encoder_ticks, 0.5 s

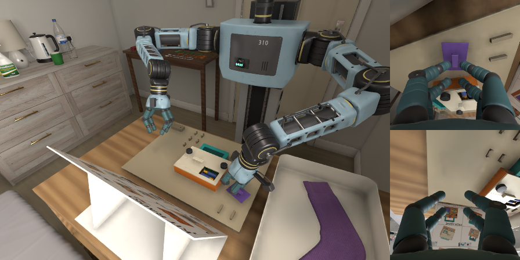R joints 98 66 -105 123 -107 65 134, 479 -220 123, 36 11 -93, -28 96 0, 33, tips 18 -25 131, 19 25 131, -19 24 131, -19 -24 131. L joints 86 35 -102 82 104 -68 -155, 510 112 45, -9 -26 -96, 95 -31 -1, 15, tips 19 16 130, 19 -15 129, -19 -15 129, -19 15 129. Torso joints 634. Base. Camera 914 242 563, -67 -45 -59, -53 85 -4
3158,2803,857,3442,832,2791,3574,33,18,-25,131,19,25,131,-19,24,131,-19,-24,131,3023,2441,884,2979,3226,1277,281,15,19,16,130,19,-15,129,-19,-15,129,-19,15,129,634,0,0,2048

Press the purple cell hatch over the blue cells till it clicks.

3158,2802,856,3441,832,2790,3574,33,18,-25,131,19,25,131,-19,24,131,-19,-24,131,3024,2434,864,2969,3233,1295,274,23,19,20,132,19,-21,132,-19,-19,131,-19,19,131,634,0,0,2048
